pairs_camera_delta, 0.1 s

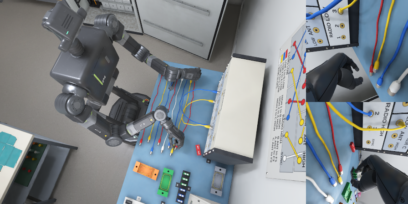R 128 252 1052, -9 93 36, 97 17 -18, 10, tips 15 29 124, 15 65 125, 7 44 74, -10 40 66, -22 39 60. L 276 -191 1201, 43 -44 79, -88 -40 25, 10, tips 15 -29 125, 15 -65 125, 6 -44 74, -10 -41 66, -21 -39 60. Base. Camera 1150, -12 -34 -93

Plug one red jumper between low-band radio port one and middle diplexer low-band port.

R: position x=+8 y=-6 z=+11 rotation rx=+0.2 ry=+0.0 rz=+0.1 grip=+1 thumb thumb_x=+0 thumb_y=+0 thumb_z=+0 index index_x=+0 index_y=+0 index_z=+0 middle middle_x=+0 middle_y=+0 middle_z=+0 ring ring_x=+0 ring_y=+0 ring_z=+0 little little_x=+1 little_y=+0 little_z=+0 | L: position x=+0 y=+1 z=+1 rotation rx=-0.1 ry=+0.1 rz=+0.2 grip=+1 thumb thumb_x=+0 thumb_y=+0 thumb_z=+0 index index_x=+0 index_y=+0 index_z=-1 middle middle_x=+0 middle_y=+0 middle_z=+0 ring ring_x=+0 ring_y=+0 ring_z=+0 little little_x=+0 little_y=+0 little_z=+0 | base forward=+0 left=+0 turn_left=+0.0
